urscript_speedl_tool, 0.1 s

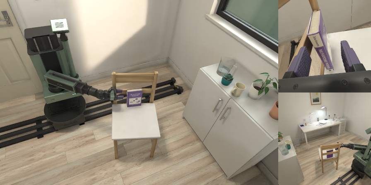R -87 1215 1110, 96 17 20, 20 6 -98, 61. Base. Camera 1870, 4 73 68, 100 -6 0

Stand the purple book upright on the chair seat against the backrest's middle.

speedl(in_tool([-0.020, 0.081, -0.145, 0.00, 0.00, 0.00]), a=5)
rq_move(89)
set_base([0.000, 0.000, 0.00])
